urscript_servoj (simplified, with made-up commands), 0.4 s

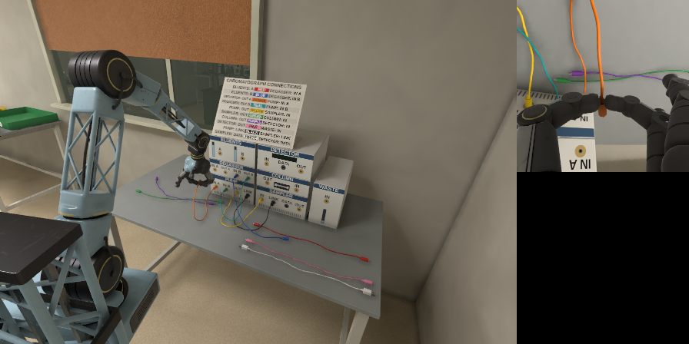R joints -3 21 -14 112 25 37 -119, 705 -47 141, 24 14 -96, -2 99 13, 4, tips 0 -16 157, 30 95 176, 0 11 160, -30 95 176. Torso joints 395. Base. Camera -340 -492 774, 88 13 -45, 16 -99 4
servoj([-0.0513, 0.3670, -0.2389, 1.9577, 0.4416, 0.6470, -2.0711])
rq_move(249)
set_thumb([0.000, -0.016, 0.157])
set_index([0.030, 0.095, 0.176])
set_middle([0.000, 0.011, 0.160])
set_ring([-0.030, 0.095, 0.176])
set_torso([0.395])
set_base([0.000, 0.000, 0.0000])

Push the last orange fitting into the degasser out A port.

servoj([0.0261, 0.4740, -0.2819, 1.7583, 0.4281, 0.7840, -1.9877])
rq_move(255)
set_thumb([0.000, -0.003, 0.149])
set_index([0.030, 0.091, 0.178])
set_middle([0.000, -0.007, 0.150])
set_ring([-0.030, 0.092, 0.178])
